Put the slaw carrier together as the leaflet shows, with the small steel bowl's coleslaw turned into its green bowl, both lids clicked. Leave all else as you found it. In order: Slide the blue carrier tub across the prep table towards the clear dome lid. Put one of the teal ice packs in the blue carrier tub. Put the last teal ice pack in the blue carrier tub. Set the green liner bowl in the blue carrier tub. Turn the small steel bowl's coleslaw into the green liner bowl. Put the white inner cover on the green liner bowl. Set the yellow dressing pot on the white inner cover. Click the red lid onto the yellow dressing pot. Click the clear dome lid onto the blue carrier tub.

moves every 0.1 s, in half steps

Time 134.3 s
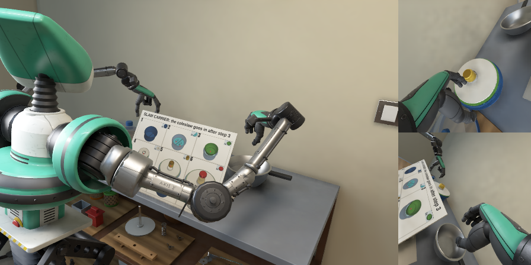C520 R549593494487590542473456586039t515520625i521574625m504574625r487575621l473577609e512605409 L443602583500600501411501454073t516497624i524410626m507410626r490461564l479461559e340566552

L403512462r500499501e403514478
L415542467r500499501e415526478
L429562473e429530477
L439584477e441532478
L447592480
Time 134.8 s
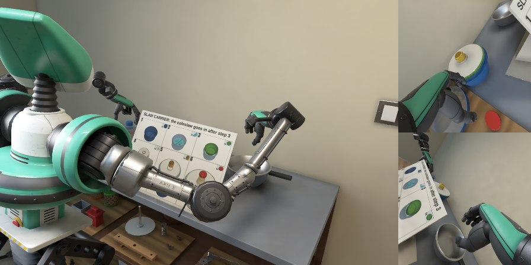C520 R549593494487590542473456586039t515520625i521574625m504574625r487575621l473577609e512605409 L422615575500600501411500454073t516497624i524410626m507410626r490460566l478461559e317572546

L451598480
L453596482498500500500
L461578484
L470558489
L484530493
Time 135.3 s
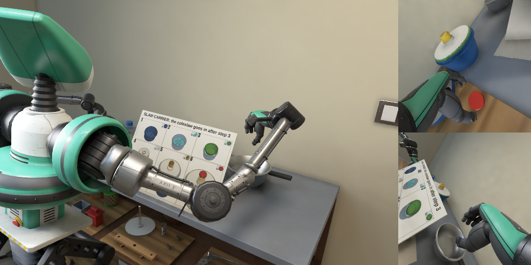C520 R549593494487590542473456586039t515520625i521574625m504574625r487575621l473577609e512605409 L411637571500600500411500454073t516497624i524410626m507410626r490460566l478461559e307580541

hold
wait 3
L500500500
hold
hold
L502514500t499495500i500503500m500504500
